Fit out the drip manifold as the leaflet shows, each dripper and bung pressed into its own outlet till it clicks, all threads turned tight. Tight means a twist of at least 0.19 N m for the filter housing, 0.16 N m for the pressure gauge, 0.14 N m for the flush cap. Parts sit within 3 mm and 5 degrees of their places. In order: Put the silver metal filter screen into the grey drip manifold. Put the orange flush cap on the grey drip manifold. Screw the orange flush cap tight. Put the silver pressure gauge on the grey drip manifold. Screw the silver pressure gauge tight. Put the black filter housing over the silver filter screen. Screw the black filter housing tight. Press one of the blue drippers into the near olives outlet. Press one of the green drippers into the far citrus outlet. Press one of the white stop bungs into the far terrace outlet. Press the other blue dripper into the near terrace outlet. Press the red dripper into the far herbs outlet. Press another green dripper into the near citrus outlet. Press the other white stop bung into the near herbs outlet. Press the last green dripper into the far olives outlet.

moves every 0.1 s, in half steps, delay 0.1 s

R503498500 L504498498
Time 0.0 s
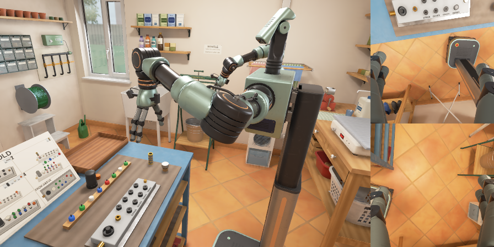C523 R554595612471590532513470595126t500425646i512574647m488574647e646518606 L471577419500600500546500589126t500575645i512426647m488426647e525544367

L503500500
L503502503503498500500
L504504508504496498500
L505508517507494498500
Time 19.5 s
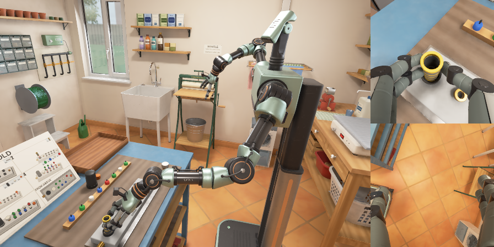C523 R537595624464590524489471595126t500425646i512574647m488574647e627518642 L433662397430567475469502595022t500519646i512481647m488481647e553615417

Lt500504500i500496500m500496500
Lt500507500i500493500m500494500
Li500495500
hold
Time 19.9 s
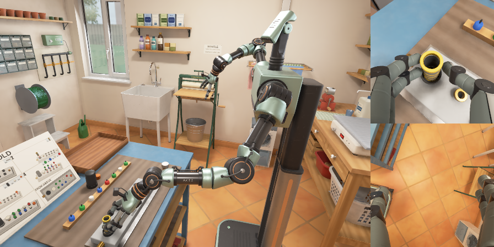C523 R537595624464590524489471595126t500425646i512574647m488574647e627518642 L433662397430567476469502595031t500524646i512476647m488477647e553615417

Lm500498500
hold
L513486503
L529472508
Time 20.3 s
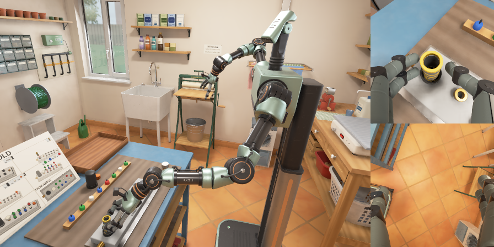C523 R537595624464590524489471595126t500425646i512574647m488574647e628518642 L433662397430567476469502595038t500528646i512473647m488473647e553615417

L546466529502502501500
L558468552506504502500m500501500
L569474574512504502500
L573480585514506501500
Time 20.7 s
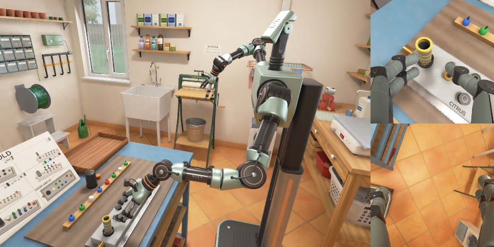C523 R537595624464590524489471595126t500425646i512574647m488574647e628518642 L443655405429567478470499595038t500528646i512473647m488473647e562616411

L578486592516508503500
L578490592519508502500
L578492592520508504500
L579492596520510504500
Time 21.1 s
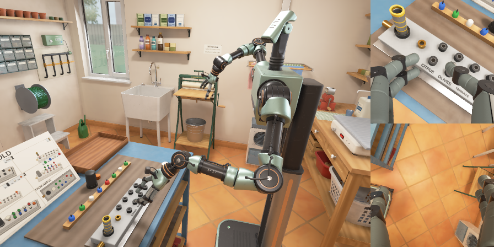C523 R537595624464590524489471595126t500425646i512574647m488574647e627517641 L459653425427568490475487596037t500528646i512473647m488474647e576617405

L581494594520510504500
L574496589519508502500
L568500581516506503500
L557502570512506502500
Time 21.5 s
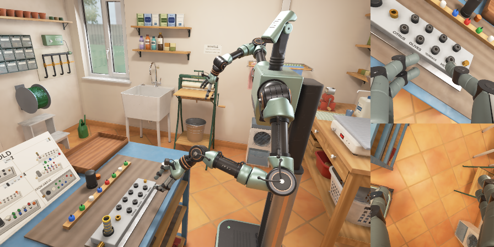C523 R537595624464590524489470595126t500425646i512574647m488574647e627517641 L475652445425566504481474595037t500528646i512473647m488474647e588619405

L545504555509504502500
L534502541506504502500
L522502523
hold
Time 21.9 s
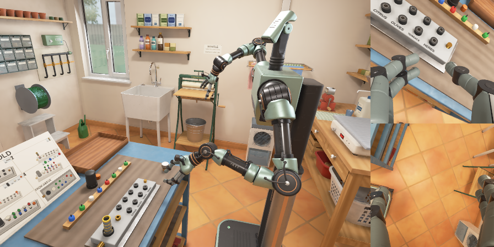C523 R537595624464590524489471595126t500425646i512574647m488574647e627517641 L484653456424565509484468594037t500528646i512473647m488474647e598625413

hold
hold
hold
hold
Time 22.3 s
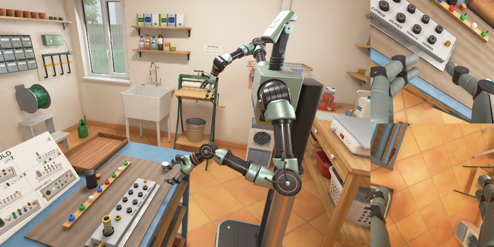C523 R537595624464590524489471595126t500425646i512574647m488574647e627517641 L484653456424565510485468594037t500528646i512473647m488474647e599625415

hold
L504500498
hold
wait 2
B502502495
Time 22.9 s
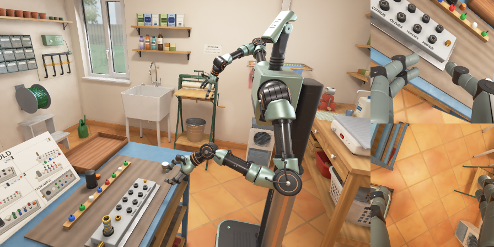C523 R537595624464590524489471595126t500425646i512574647m488574647e627517641 L485653456424565510485468594037t500528646i512473647m488474647e599625414

B506508484
B513516469
B519523455
B524528443
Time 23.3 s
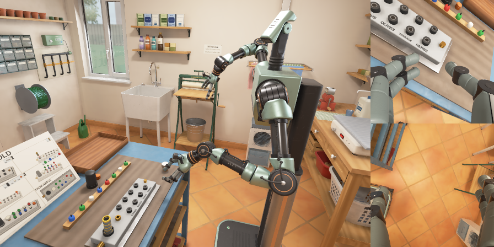C523 R540595626465590525493471595126t500425646i512574647m488574647e630517639 L480652460425565513489468594037t500528646i512473647m488474647e592625413

B528532435
B531535428
B533536425
B532534426
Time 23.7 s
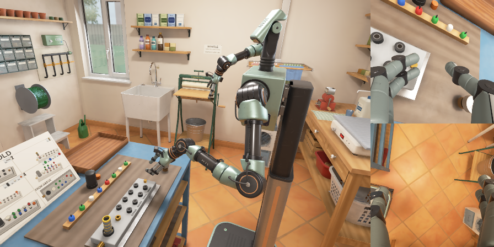C523 R548595628470590531511470595126t500425646i512574647m488574647e639517625 L458653477429565527507468595037t500528646i512473647m488474647e560625411

B530532430
B527531435
B523527444
B517521457
